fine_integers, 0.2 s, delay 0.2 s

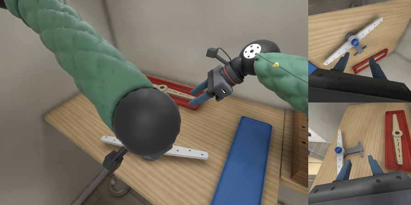R 789 -36 170, -18 70 -69, 97 25 0, 50. L 584 20 184, 43 38 -82, 37 75 55, 60. Camera 388 -148 499, 63 44 -64, 49 -86 -10
78925,-3634,16993,-14870,-19206,-6283,5024,58399,2010,18374,6987,26218,7175,6034

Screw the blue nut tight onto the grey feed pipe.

done
